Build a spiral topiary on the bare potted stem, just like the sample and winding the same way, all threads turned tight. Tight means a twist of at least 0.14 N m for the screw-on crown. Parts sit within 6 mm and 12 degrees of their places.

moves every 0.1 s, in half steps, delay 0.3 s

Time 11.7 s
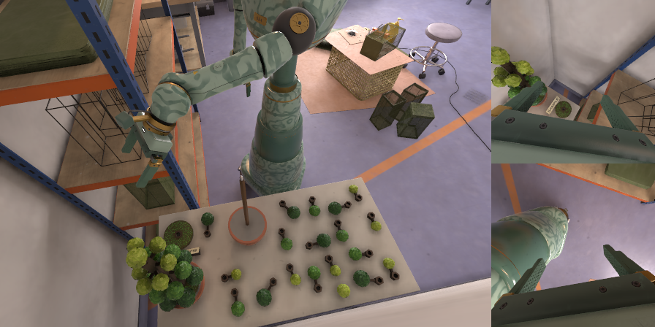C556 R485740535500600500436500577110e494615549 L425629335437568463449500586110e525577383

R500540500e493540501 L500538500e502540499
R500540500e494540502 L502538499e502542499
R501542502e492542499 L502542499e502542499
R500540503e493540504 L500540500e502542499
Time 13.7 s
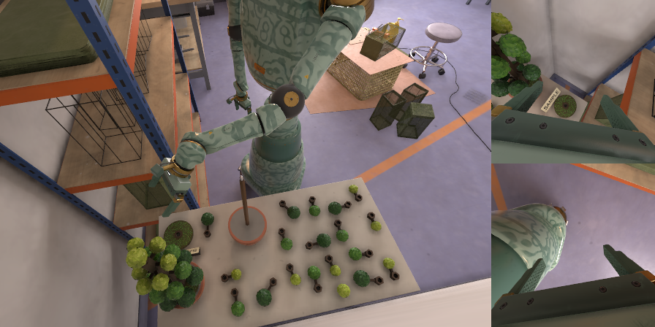C556 R486786535500600500436500577110e486660547 L425676335437568463449500586110e526624380

R500510500e490512503 Le503514495
hold
hold
hold
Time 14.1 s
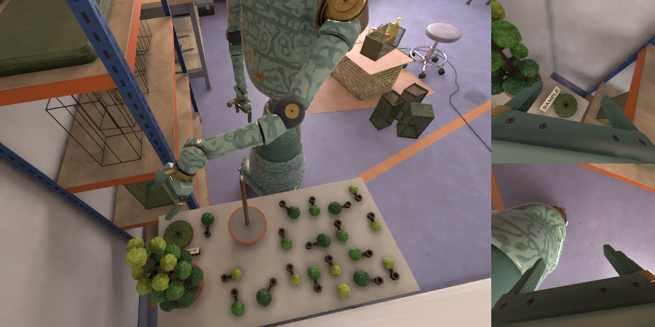C556 R485790535500600500436500577110e484665550 L425680335437568463449500586110e527630378

hold
hold
R500504500 L501504502
R500512500e495512497 L501512502e500512497
R501520502e490522501 L500522500e500524494
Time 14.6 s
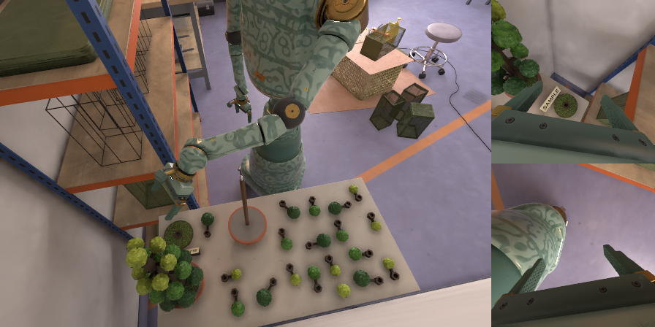C556 R485790535500600500436500577110e484665549 L425680335437568463449500586110e527630379

R500530503e490532503 L500532500e502534493
R500538500e493538495 L498540501e502540493
R500548500e497546484 L500548500e500544494
R503552500e501550476 L502552499e500546494
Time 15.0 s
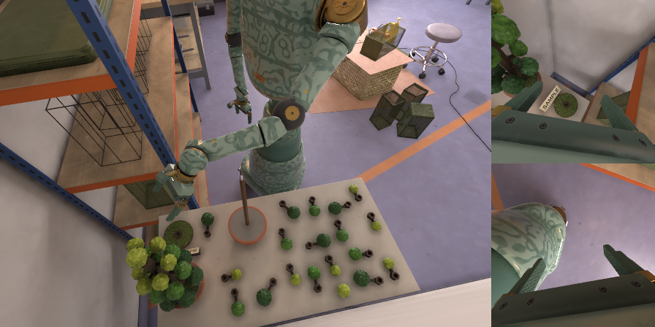C556 R486793535500600500436500577110e483667548 L425683335437568463449500586110e527633378

R501546502e500544487 L502548499e502546493
R500540500e496540495 L500542500e502544493
R501540502e496540495 L500540500e501544492
R501538502e494540500 L500538500e502544490
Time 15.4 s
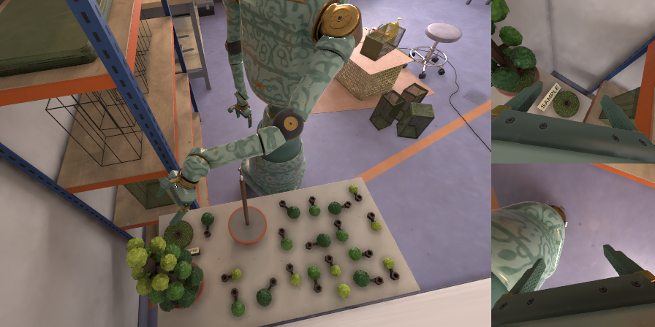C556 R486804535500600500436500577110e482679545 L425694335437568463449500586110e527644376

R501540502502500499500e496540498 L500540500e504544489
R500538500e496540501 L500540500e504546489
R502540499e497540497 L501540502e504546489
R501540502e497540497 L501540502e504544489
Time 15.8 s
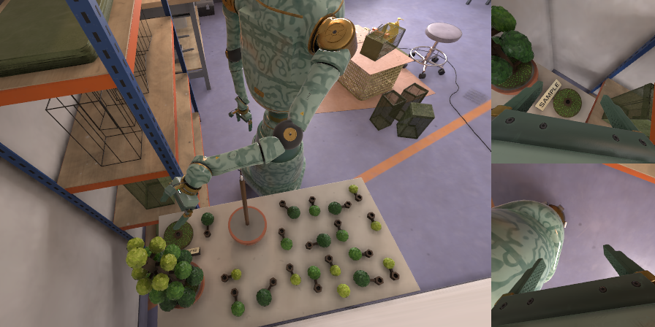C556 R486813535500600500436500577110e481688544 L424703335437568463449500586110e528654374

R500538500e496540501 L500538500e501544489
R500540500e496540498 L500540500e501546489
R501542502e498542494 L500542500e504546489
R500542500e498542494 L500542500e503546487
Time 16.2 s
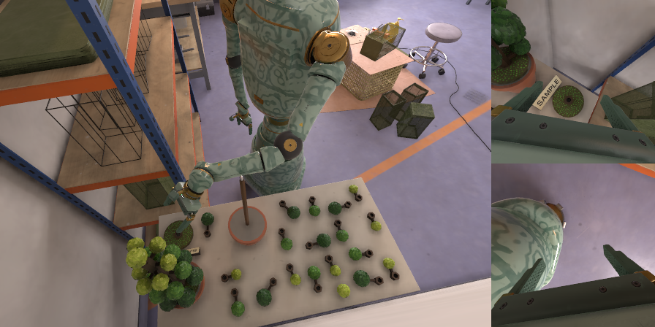C556 R486822535500600500436500577110e480697544 L425712335437568463449500586110e529664372

R500540500e496542495 L500540500e503546487
R500540500e495540497 L500540500e503546487
R500538500e494540500 L502536499e504544486
R500538500e494540500 L500536500e504544486
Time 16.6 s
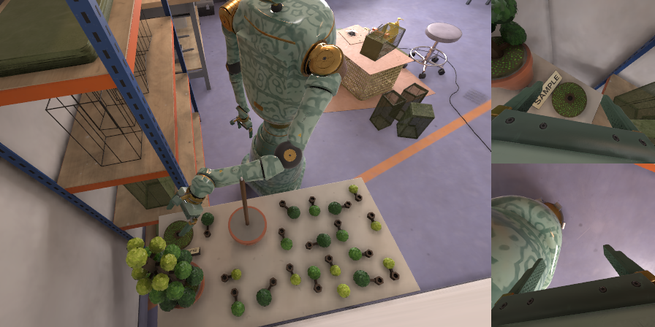C556 R486831535500600500436500577110e480706543 L424721335437568463449500586110e529674369

R500540500e497540497 L500538500e501544486
R499542498e498542494 L500540500e501544486
R499540498e495540497 L500538500e503544485
R499534498e488536507 L501530502e504542483
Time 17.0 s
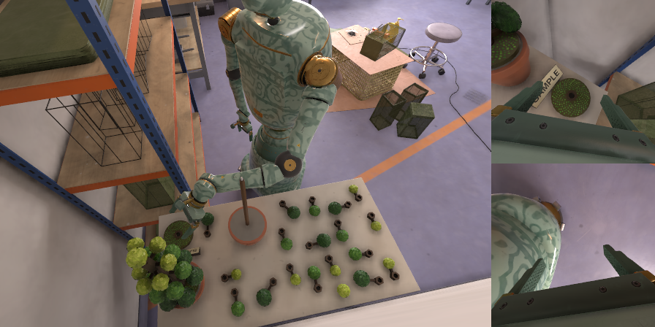C556 R486838535500600500436500577110e479712542 L425729335437568463449500586110e530681367

R499524498e484528516 L501520502e506534482
R500514500498500501500e491518511 L500510500e503518487
R498506501 Le500504494
L502498499
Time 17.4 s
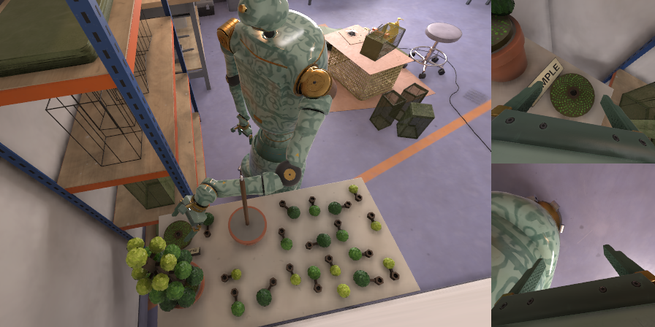C556 R486848535500600500436500577110e476722543 L425737335437568463449500586110e531692363

R500500500
hold
hold
L501500502500500500460
